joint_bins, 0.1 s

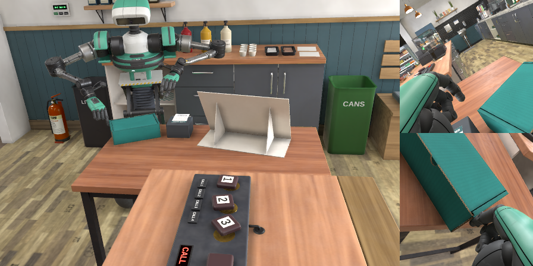R joints 69 64 -74 108 71 -47 7, 516 -194 60, 1 0 -100, 79 62 1, 72, tips 15 -12 123, 15 105 124, 6 44 74, -9 40 66, -21 39 60. L joints 65 76 -69 131 30 -34 64, 509 147 177, 38 -31 -87, -84 28 -47, 43, tips 16 -7 118, 15 -86 119, 6 -44 74, -10 -40 67, -22 -39 59. Torso joints 243. Base. Camera 2357 170 814, -90 8 -43, 11 99 -5

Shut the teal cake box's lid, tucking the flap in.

128 128 128 131 125 127 132 191 128 128 128 128 128 128 128 128 128 128 128 128 128 128 128 114 134 132 132 91 129 155 114 128 128 128 128 128 128 128 128 128 128 128 128 128 128 128 128 128 128 128
